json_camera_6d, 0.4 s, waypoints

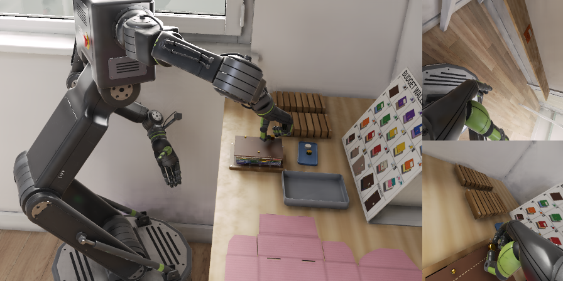R 188 -3 1571, -3 86 51, 83 -27 49, 7, tips 18 31 107, 18 63 108, 6 44 74, -10 40 66, -22 39 60. L -146 106 1794, 1 57 -82, -51 -70 -50, 96, tips 15 12 123, 21 -106 124, 4 -106 125, -13 -107 122, -28 -104 102. Base. Camera 1616, 3 -86 -51
{"right": {"position": [0.188, -0.003, 1.571], "rotation": [-0.553, -0.441, 0.707, 0.832, -0.266, 0.486], "gripper": 0.007, "thumb": [0.018, 0.031, 0.107], "index": [0.018, 0.063, 0.108], "middle": [0.006, 0.044, 0.074], "ring": [-0.010, 0.040, 0.066], "little": [-0.022, 0.039, 0.060]}, "left": {"position": [-0.146, 0.106, 1.794], "rotation": [0.860, -0.424, -0.284, -0.510, -0.700, -0.500], "gripper": 0.096, "thumb": [0.015, 0.012, 0.123], "index": [0.021, -0.106, 0.124], "middle": [0.004, -0.106, 0.125], "ring": [-0.013, -0.107, 0.122], "little": [-0.028, -0.104, 0.102]}, "base": [0.000, 0.000, 0.000]}

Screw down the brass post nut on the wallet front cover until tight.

{"right": {"position": [0.187, -0.002, 1.571], "rotation": [-0.230, -0.510, 0.829, 0.973, -0.093, 0.213], "gripper": 0.000, "thumb": [0.019, 0.042, 0.101], "index": [0.020, 0.051, 0.101], "middle": [0.006, 0.044, 0.072], "ring": [-0.010, 0.040, 0.064], "little": [-0.021, 0.039, 0.058]}, "left": {"position": [-0.146, 0.106, 1.794], "rotation": [0.860, -0.424, -0.284, -0.510, -0.700, -0.499], "gripper": 0.096, "thumb": [0.015, 0.012, 0.123], "index": [0.021, -0.106, 0.124], "middle": [0.004, -0.106, 0.125], "ring": [-0.013, -0.107, 0.122], "little": [-0.028, -0.104, 0.102]}, "base": [0.000, 0.000, 0.000]}
